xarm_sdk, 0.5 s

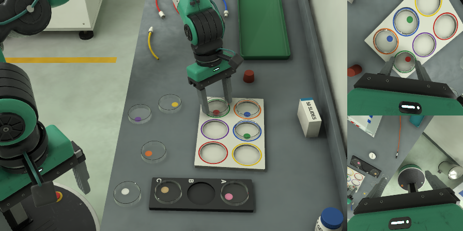R 578 25 1125, 0 0 -100, 0 -100 0, 110. L 393 550 848, 25 -4 -97, -16 -99 0, 59. Camera 999 -64 1685, -55 43 -71, 66 75 -6
right.set_servo_cartesian([577.6, 25.0, 1125.2, 179.9, 0.1, 0.0])
right.set_gripper_position(850)
left.set_servo_cartesian([392.9, 549.5, 848.3, -179.9, -14.6, -9.5])
left.set_gripper_position(458)

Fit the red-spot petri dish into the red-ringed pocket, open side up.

right.set_servo_cartesian([577.3, 24.6, 1125.4, 180.0, 0.1, 0.0])
left.set_servo_cartesian([432.9, 505.2, 881.3, -180.0, -12.3, -9.5])
left.set_gripper_position(433)
